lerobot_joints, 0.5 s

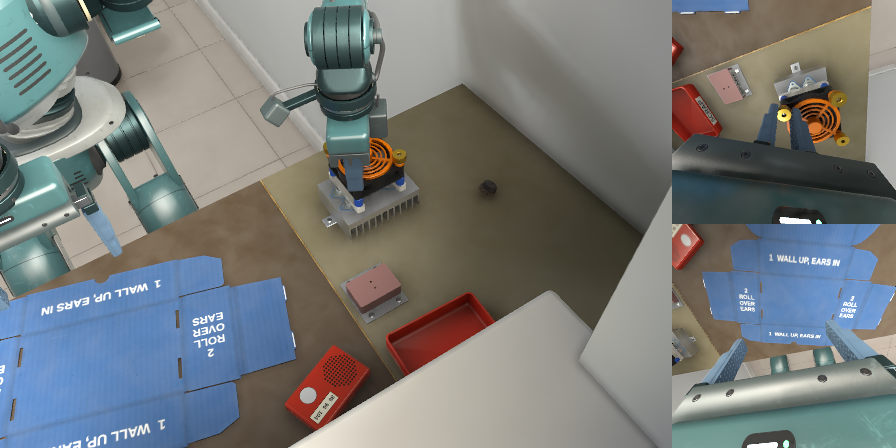R joints 102 12 -84 92 -78 98 -99, 417 13 988, 0 0 -100, 0 -100 0, 110. L joints 67 74 -60 110 87 -100 -87, 406 373 896, 0 0 -100, -86 52 0, 18. Torso joints 309. Base. Camera 872 148 1459, -57 23 -79, 49 87 -10
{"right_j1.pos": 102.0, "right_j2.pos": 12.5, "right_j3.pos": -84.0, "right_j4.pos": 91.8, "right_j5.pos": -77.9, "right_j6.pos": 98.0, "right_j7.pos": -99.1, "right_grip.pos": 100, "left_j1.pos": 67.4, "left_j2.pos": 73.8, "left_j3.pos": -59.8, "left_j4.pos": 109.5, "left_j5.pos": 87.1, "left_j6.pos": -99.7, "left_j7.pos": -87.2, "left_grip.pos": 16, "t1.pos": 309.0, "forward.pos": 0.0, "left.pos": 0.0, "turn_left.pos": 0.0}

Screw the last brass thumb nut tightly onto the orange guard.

{"right_j1.pos": 102.0, "right_j2.pos": 12.5, "right_j3.pos": -84.1, "right_j4.pos": 91.8, "right_j5.pos": -77.9, "right_j6.pos": 98.0, "right_j7.pos": -99.1, "right_grip.pos": 100, "left_j1.pos": 67.0, "left_j2.pos": 73.7, "left_j3.pos": -59.4, "left_j4.pos": 109.8, "left_j5.pos": 86.9, "left_j6.pos": -99.7, "left_j7.pos": -107.4, "left_grip.pos": 8, "t1.pos": 309.0, "forward.pos": 0.0, "left.pos": 0.1, "turn_left.pos": 0.0}
